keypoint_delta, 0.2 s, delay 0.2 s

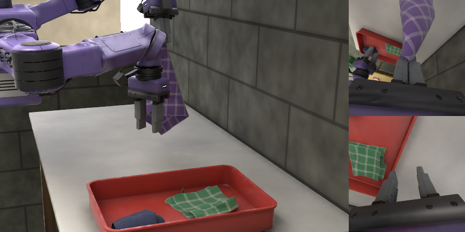R -62 368 1218, 0 100 0, -81 0 59, 40. L -28 190 1528, 14 90 -41, 86 9 50, 6. Base. Camera 550, 0 27 96, 100 -1 0

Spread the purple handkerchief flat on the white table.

R497501527497500498498500499 L474593571497499499505500503
